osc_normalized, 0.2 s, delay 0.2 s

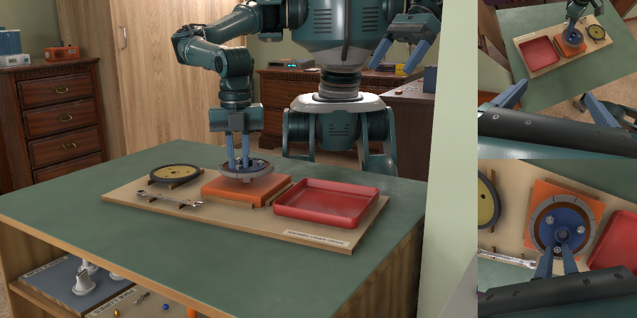R 558 -266 92, 0 1 -100, -10 100 1, 18. L 422 66 270, 28 -53 -80, -89 -45 -1, 110. Base. Camera 1516 -156 396, -95 -11 -30, -10 99 -4

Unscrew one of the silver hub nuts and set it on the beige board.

[0.002, 0.001, 0.067, 0.001, 0.000, -0.081, 0.51, 0.000, 0.000, 0.000, 0.000, 0.000, 0.000, -1.00, 0.000, 0.000, 0.000]
